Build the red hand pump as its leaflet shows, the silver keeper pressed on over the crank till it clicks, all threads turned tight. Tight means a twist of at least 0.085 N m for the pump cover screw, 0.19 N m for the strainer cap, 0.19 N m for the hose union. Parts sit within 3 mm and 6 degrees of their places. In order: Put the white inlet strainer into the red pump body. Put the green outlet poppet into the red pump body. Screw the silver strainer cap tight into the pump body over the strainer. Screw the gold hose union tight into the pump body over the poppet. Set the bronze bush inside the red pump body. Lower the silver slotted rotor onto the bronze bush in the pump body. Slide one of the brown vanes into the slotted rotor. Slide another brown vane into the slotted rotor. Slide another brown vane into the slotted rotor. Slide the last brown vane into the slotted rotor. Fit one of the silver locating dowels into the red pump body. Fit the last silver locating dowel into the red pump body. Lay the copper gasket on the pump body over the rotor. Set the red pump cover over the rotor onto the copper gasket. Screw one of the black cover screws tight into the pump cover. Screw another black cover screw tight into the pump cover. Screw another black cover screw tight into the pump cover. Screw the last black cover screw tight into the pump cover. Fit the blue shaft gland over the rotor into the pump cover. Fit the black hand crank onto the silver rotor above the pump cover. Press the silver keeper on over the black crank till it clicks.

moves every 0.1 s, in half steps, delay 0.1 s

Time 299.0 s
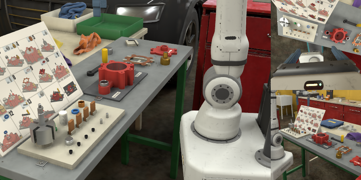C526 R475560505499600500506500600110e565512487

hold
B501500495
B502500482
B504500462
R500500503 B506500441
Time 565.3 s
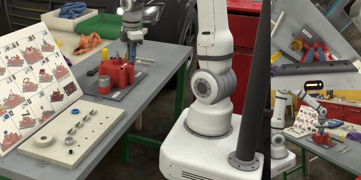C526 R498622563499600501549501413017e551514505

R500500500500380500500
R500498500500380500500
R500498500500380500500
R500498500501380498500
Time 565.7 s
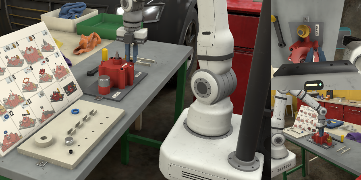C526 R498622563498600501597502478017e551514505

R500500500501380498500
R500500500500380500500
R500500500500380500500
R500498500500380500500
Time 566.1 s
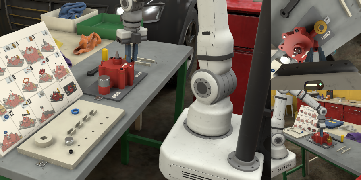C526 R498622563498600501582501558017e551514505

R500498500500380500500
R500498500500380500500
R500500500502380501500
R500500500502380501500
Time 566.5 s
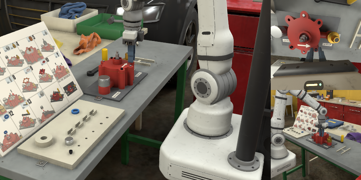C526 R498622563498600500512500599017e551514505

R501500498500380500500
R503498499501380498500
R500500500501380498500
R500498500500380500500
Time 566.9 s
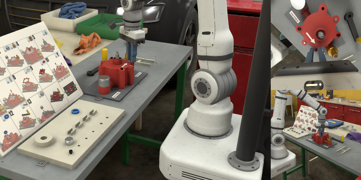C526 R498622563499600500434499575017e551514505

R500500500500380500500
R500500500500380500500
R500500500500380500500
R500498500500386500500
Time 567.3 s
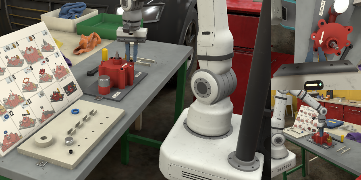C526 R498622563500600500400500502017e551514505

R500498500500426500500
R501500498500470500500
R500500500
hold
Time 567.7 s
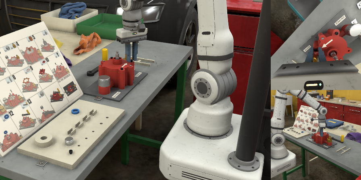C526 R498622563500600500413500450017e551514505

hold
R500500500500500500484
R500500500500508500500
R500500500502546501500
R500500500502590501500
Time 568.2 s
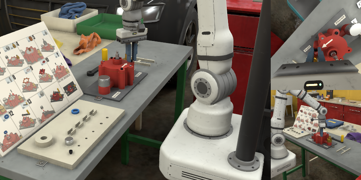C526 R498622563500600500411500454010e551514505

R500500500500614500500
R500500500500618500500
R502500501500620500500
R502500501500620500500
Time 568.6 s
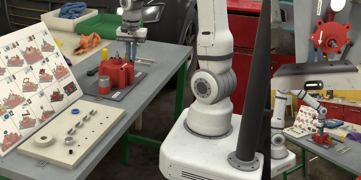C526 R498622563499600500404499529009e551514505

R502500501500620500500
R502500501500620500500
R503500499501620498500
R503500499501620498500
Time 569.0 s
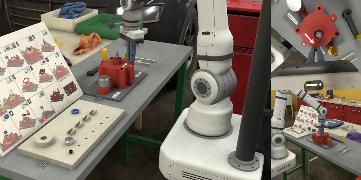C526 R498622563499600500458499591009e551514505

R503500499500620500500
R503500499500620500500
R503500499500620500500
R503500499498620499500
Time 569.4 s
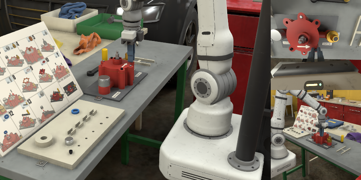C526 R498622563499600501539500592009e551514505

R503500499498620499500
R503500499500620500500
R501500498500620500500
R501500498500620500500
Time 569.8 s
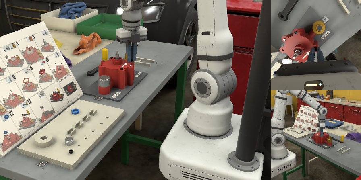C526 R498622563499600501595500533009e551514505

R501500498498620499500
R501500498500620500500
R501500498500620500500
R501500498500620500500
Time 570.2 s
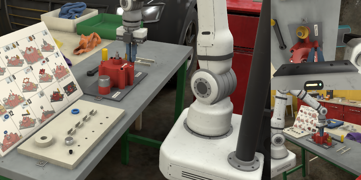C526 R498622563500600500588501452009e551514505

R501500498500620500500
R500500500500620500500
R500500500500620500500
R500500500500620500500
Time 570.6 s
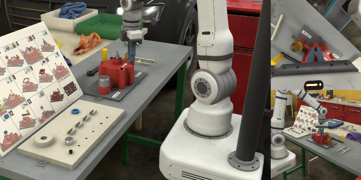C526 R498622563500600500523500403009e551514505

R500500500500620500500
R500500500500612500500
R499500502500572500500
R499500502500530500500
